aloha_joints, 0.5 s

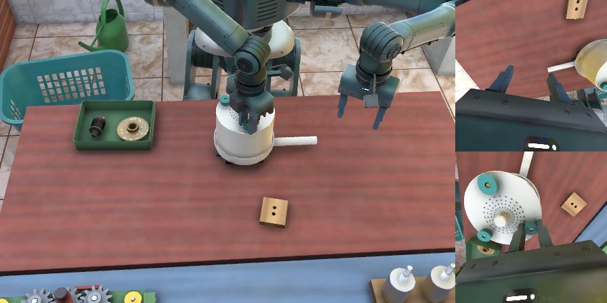R joints 129 -3 -126 92 -45 60 116, 404 44 170, -1 0 -100, 73 68 0, 24. L joints 108 64 -92 112 -78 100 -150, 405 288 226, 0 1 -100, -33 -94 -1, 70. Torso joints 356. Base. Camera 1194 72 1053, -62 -6 -78, -11 99 1
[1.886, 1.111, -1.610, 1.958, -1.355, 1.746, -2.614, 0.63, 2.256, -0.044, -2.198, 1.614, -0.778, 1.044, 2.020, 0.22, 0.356, 0.000, 0.000, 0.000]

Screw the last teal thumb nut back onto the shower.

[1.886, 1.111, -1.610, 1.958, -1.355, 1.746, -2.614, 0.63, 2.256, -0.044, -2.198, 1.614, -0.778, 1.044, 2.020, 0.35, 0.356, 0.000, 0.000, 0.000]
